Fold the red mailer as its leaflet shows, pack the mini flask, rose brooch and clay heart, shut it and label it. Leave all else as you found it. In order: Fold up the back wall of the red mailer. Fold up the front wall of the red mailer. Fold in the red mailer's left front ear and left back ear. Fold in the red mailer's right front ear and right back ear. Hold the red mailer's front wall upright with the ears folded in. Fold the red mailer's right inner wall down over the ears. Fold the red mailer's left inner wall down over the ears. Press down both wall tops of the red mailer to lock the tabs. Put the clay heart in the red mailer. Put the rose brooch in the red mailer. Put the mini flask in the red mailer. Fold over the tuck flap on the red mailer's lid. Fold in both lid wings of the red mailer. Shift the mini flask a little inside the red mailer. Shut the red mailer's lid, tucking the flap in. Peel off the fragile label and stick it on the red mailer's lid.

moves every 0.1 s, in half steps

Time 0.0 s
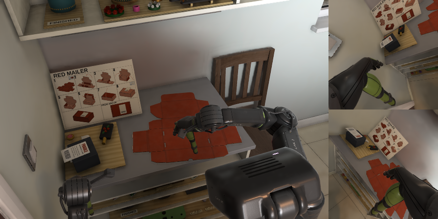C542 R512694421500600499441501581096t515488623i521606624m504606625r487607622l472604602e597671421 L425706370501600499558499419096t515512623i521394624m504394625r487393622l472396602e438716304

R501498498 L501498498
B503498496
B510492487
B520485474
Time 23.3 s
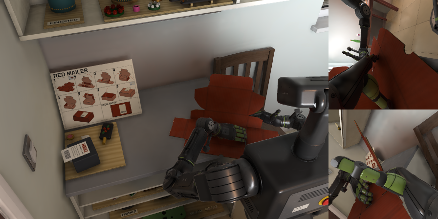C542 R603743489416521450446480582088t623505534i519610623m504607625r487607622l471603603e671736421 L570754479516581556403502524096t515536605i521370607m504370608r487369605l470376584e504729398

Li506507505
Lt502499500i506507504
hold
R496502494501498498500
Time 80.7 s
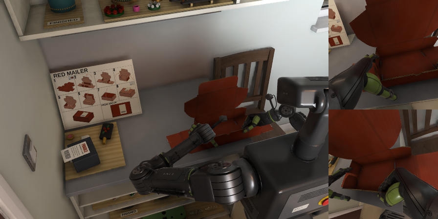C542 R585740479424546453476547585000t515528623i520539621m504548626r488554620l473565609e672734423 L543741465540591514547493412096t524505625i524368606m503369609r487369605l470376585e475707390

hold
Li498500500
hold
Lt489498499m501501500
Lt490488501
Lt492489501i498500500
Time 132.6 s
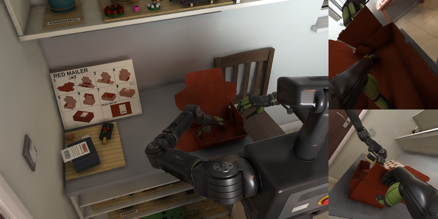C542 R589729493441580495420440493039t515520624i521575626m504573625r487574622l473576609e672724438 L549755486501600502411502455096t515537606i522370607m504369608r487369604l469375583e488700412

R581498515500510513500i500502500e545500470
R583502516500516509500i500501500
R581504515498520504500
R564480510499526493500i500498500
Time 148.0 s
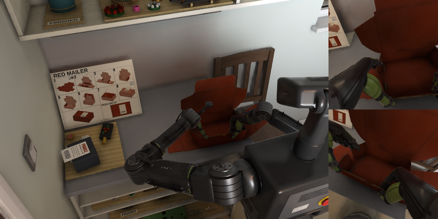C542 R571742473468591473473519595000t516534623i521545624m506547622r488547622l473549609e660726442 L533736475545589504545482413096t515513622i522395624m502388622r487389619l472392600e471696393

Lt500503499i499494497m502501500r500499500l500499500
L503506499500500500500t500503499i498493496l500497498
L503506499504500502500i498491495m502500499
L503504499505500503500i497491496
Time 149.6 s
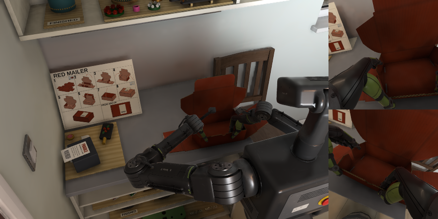C542 R571742473469591473473519595000t516534623i521545624m506547622r488547622l473549609e660726442 L533738475539591515545495411096t515517621i522391622m503387622r487389619l472391599e471699391

L502510496514500504500
Li493494497
Li493494497m506511503
L503500499
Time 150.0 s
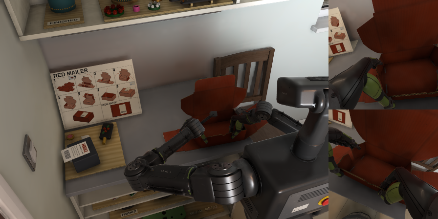C542 R571742473469591473473519595000t516534623i521545624m506547622r488547622l473549609e660726442 L533739475538591519545500411096t515517621i522391622m503388623r487389619l472391599e471700389

hold
Li492493496m506511502
Rt504529489i498483491m499495498r500498499
R502506496t502513496i499492496m500498499r500499500
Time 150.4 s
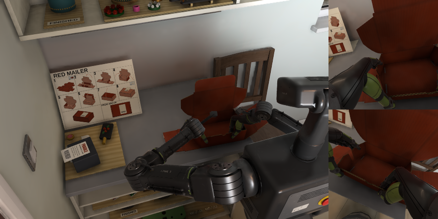C542 R571742473469591473473519595000t516534623i521546624m505547622r487547622l473549609e660726442 L533739475538591519545500411096t515517621i522391622m503388623r487389619l472391599e471700389

R502504496t500499500i500501500m500501500r500501500 Li492492496m507511502
R501502498t500498500i500502501m501502500r500503500l500503500
R501498498t500496500i500504501m501505500r500504500l500505500
Rt500489500i501521501m501518502r500520500l499517501 Li491492495
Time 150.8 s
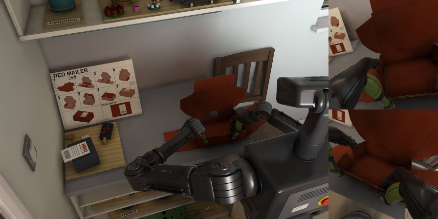C542 R571742473469591473473520594005t516530624i520549625m506550622r487551622l473552609e660726442 L533739475538591519545500411096t515517620i522390622m503389623r487389619l472391599e471700389

R501494498t499483500i501528500m500521502r499525501l499520501
R505478498t499490500i500522500m499517502r500519500l499518500
R511456501t499498500m498510501r501509499l500511499 Lm507512502
R516442503m498505501l501507499 Lm508512502
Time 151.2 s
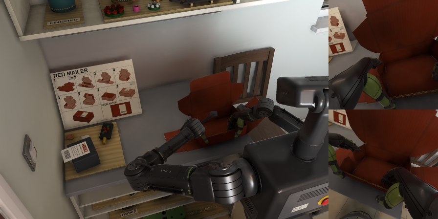C542 R572736473469591473473519594039t515518624i521574625m505571625r488573622l473573610e659725444 L533739475538591519545500411096t516517620i521389621m503388623r487389619l472391599e471700389

R520436505l501508498e505472527
R533440509508494506500r500501500
R552448517517484510500m500501500
R567464522525478514500l499501500
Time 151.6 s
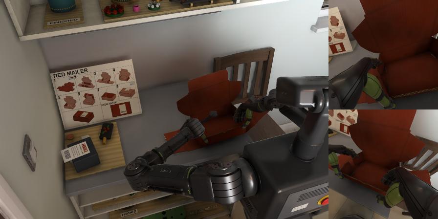C542 R579725475467592477468512594038t515520624i521574625m504573625r488574621l474580608e666719447 L533739475538591519545499411096t516517620i521389621m504389623r487389619l472391599e471700389

R573474527530472516500
R575480528534470518500l499497501
R577482529534472518500r499498500l499496501 Lm506512502
R575482528533470520500 Li492494497
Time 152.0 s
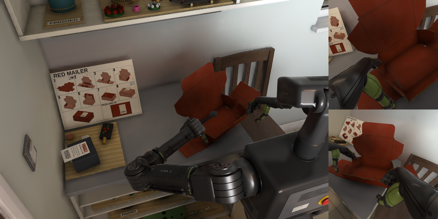C542 R598720483457590493446481582039t515520624i521574625m504573625r488574622l473577609e689714435 L533739475538591519545500411096t515517620i520388621m505391623r487389619l472391599e471700389

R574482530533470520500
R569488527534470518500e564466442 Lm505509502
R567498526534470518500e539484448 Li494496497m504508501
R563508527534472518500e515514454 Li495497498m504506501
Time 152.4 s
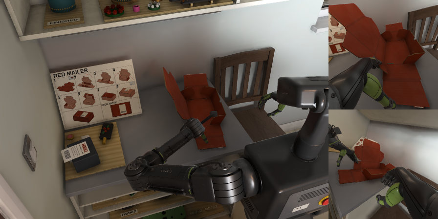C542 R613718490445584505435454561039t515520624i521574625m504573625r487574622l472576609e704707422 L533739475538591519545500411096t515517620i519386620m506395624r487389619l472391599e471700389

R560516528534472518500e485546465 L500500500500500500500i495498498m503504501
R557524524534470518500 Li495500499m503501500
R555526523535468519500 L499498497m503499500
R554532522535470519500 Li496501500m503497500
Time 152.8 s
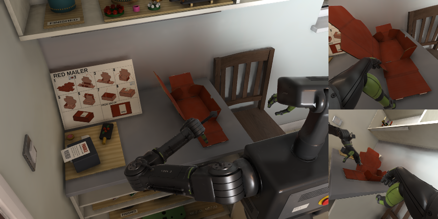C542 R626724497432572512433432531039t515520624i521574625m504573625r487574622l472576609e698719416 L533740475538591519546500411096t515517620i519386620m506396624r487389619l472391599e471700389

R552536522534470518500 Li496502500m503496499
R529544513525478512500 Li497503501m503496499
R498552504515488507500 Li497504501m502495499
R482556496 Li497505502m502495499
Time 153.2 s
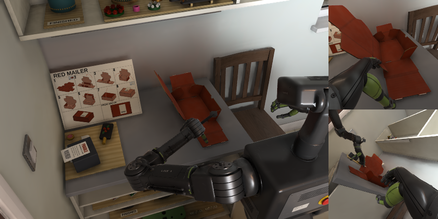C542 R630734499424564513437423512039t515520624i521574625m504573625r487574622l472576609e688726420 L533740475538591519546500411096t515517620i520386619m505393624r487389619l472391599e471700389

R479552493501498498500 Li497506502m502494499
R484534492 Lm502494498
R493512497 Li498507503m502494498
Li498507503m502494498
